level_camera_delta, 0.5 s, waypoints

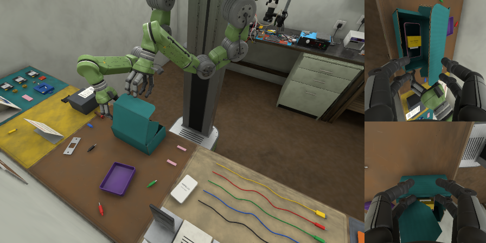R -309 629 614, 30 94 -18, 52 0 85, 40, tips 19 -28 147, 18 28 146, -18 28 146, -18 -28 146. L -186 492 612, -29 83 -48, -44 -56 -70, 60, tips 19 38 146, 18 -38 147, -18 -38 147, -18 38 147. Base. Camera 712, 1 74 67, 100 -2 0

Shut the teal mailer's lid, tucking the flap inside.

R501509501501500501500i500500500m500504502r500498501 L474477458536500478501t500500501i500500500m500500500r500500500 B500500500
